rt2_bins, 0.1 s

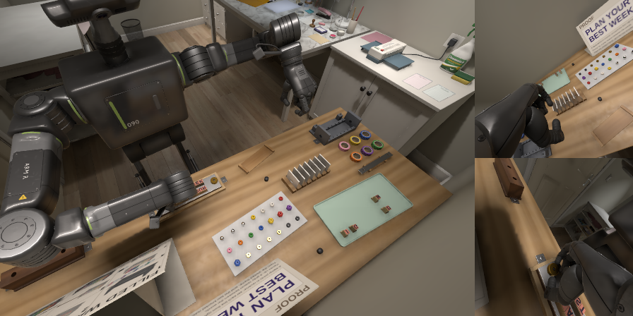R 278 -83 20, -3 -2 -100, -82 -57 4, 16, tips 16 25 106, 17 69 108, 6 43 74, -10 40 66, -21 39 60. L 322 399 241, 0 0 -100, -100 0 0, 17, tips 17 -24 107, 17 -69 107, 6 -44 74, -10 -40 66, -21 -39 59. Base. Camera 661 -32 694, -49 33 -81, 55 84 0

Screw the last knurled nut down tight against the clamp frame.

0 127 128 128 128 128 128 213 128 128 128 128 128 128 128 128 128 128 128 128 128 128 128 128 128 128 128 128 128 208 128 128 128 128 128 128 128 128 128 128 128 128 128 128 128 128 128 128
